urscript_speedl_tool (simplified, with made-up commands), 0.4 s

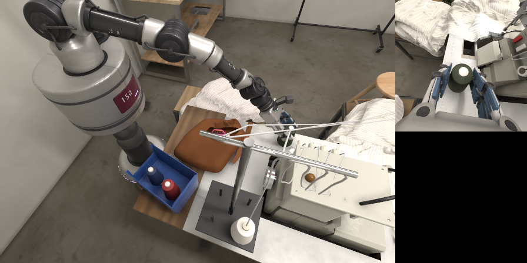R 326 721 471, 64 71 -30, -43 0 -90, 53. Camera 810, -7 83 56, 100 8 0

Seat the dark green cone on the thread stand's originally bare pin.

speedl(in_tool([0.086, 0.021, -0.107, 0.03, -0.07, -0.08]), a=5)
rq_move(163)
